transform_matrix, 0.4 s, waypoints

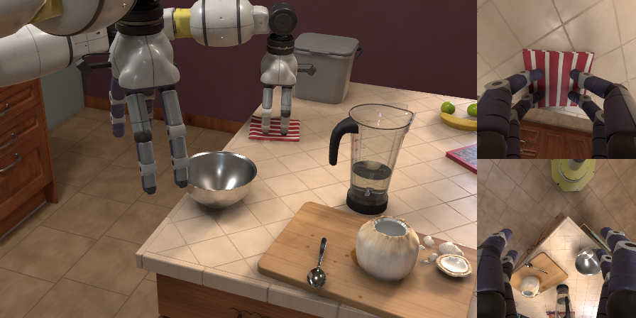R 571 -1 291, 0 0 -100, -39 92 0, 202, tips 29 -117 235, 29 116 235, -29 116 235, -29 -116 235. L 882 701 27, -1 0 -100, -9 -100 1, 60, tips 29 43 235, 29 -43 234, -29 -43 235, -29 42 234. Camera 722 -990 816, 2 88 -48, 100 -1 2
right matrix: -0.922 -0.387 0.001 0.571 -0.387 0.922 0.000 -0.001 -0.001 -0.001 -1.000 0.291; gripper: 0.202; thumb: 0.029 -0.117 0.235; index: 0.029 0.116 0.235; middle: -0.029 0.116 0.235; ring: -0.029 -0.116 0.235
left matrix: 0.996 -0.086 -0.009 0.882 -0.086 -0.996 -0.005 0.701 -0.009 0.005 -1.000 0.027; gripper: 0.060; thumb: 0.029 0.043 0.235; index: 0.029 -0.043 0.234; middle: -0.029 -0.043 0.235; ring: -0.029 0.042 0.234

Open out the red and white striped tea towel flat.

right matrix: -0.922 -0.387 0.000 0.571 -0.387 0.922 0.001 0.000 0.000 0.000 -1.000 0.291
left matrix: 0.996 -0.086 -0.006 0.883 -0.086 -0.996 0.005 0.703 -0.006 -0.004 -1.000 0.034; gripper: 0.051; thumb: 0.029 0.038 0.235; index: 0.029 -0.039 0.234; middle: -0.029 -0.038 0.235; ring: -0.029 0.038 0.235
